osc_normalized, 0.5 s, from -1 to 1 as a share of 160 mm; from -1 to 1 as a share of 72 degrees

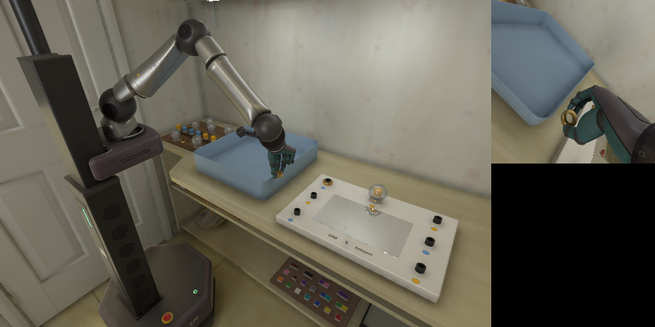R 331 -469 128, 0 0 -100, 98 22 0, 29, tips 16 24 124, 24 68 125, 6 68 125, -10 43 56, -22 42 51. Base. Camera -314 -907 606, 64 58 -49, 65 -76 -5

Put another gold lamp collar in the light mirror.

[-0.234, -0.525, -0.260, -0.003, -0.002, -0.021, 0.70, 0.000, 0.000, 0.000, 0.000, 0.000, 0.000, 0.000, 0.000, 0.000, 0.000, 0.000, 0.000, 0.000, 0.000, 0.000, 0.000, 0.000, 0.000]
